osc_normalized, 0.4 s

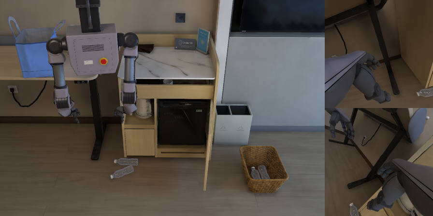R 247 -121 610, 18 17 -97, 89 38 24, 79, tips 15 0 124, 25 94 125, 5 94 125, -15 95 122, -37 92 108. L 312 196 602, 14 -32 -94, -99 -2 -14, 79, tips 15 0 124, 25 -94 125, 5 -94 125, -15 -94 122, -37 -92 108. Base. Camera -1961 -77 2141, 82 -14 -55, -17 -99 0

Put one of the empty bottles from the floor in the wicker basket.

[0.001, 0.000, -0.220, 0.000, 0.000, 0.000, -0.65, 0.000, 0.000, 0.000, 0.000, 0.000, 0.000, 0.000, 0.000, 0.000, 0.000, 0.000, 0.000, 0.000, 0.000, 0.000, 0.000, 0.001, -0.218, 0.000, 0.000, 0.000, -0.65, 0.000, 0.000, 0.000, 0.000, 0.000, 0.000, 0.000, 0.000, 0.000, 0.000, 0.000, 0.000, 0.000, 0.000, 0.000, 0.000, 0.000, 0.000]
